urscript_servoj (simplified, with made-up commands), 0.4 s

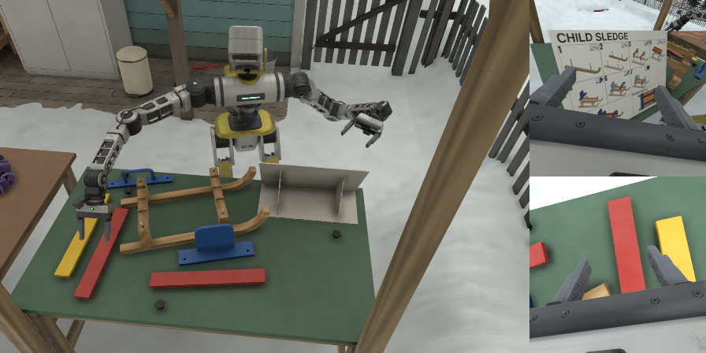R joints 79 68 -85 50 -86 46 -6, 563 -632 142, 58 -15 -80, -25 -97 0, 80. L joints -21 40 59 108 124 -90 121, 317 404 264, 59 -78 -19, -80 -60 -3, 110. Torso joints 334. Base. Camera 1550 -228 1318, -70 15 -69, 18 98 2
right: servoj([1.3740, 1.1901, -1.4844, 0.8711, -1.5026, 0.8072, -0.0994])
right: rq_move(70)
left: servoj([-0.3643, 0.7050, 1.0234, 1.8784, 2.1639, -1.5657, 2.1175])
left: rq_move(0)
set_torso([0.334])
set_base([0.000, 0.000, 0.0000])

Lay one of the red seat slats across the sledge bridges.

right: servoj([1.3642, 1.1197, -1.4672, 0.7341, -1.4746, 0.7881, -0.1606])
set_base([0.000, 0.000, -0.0004])
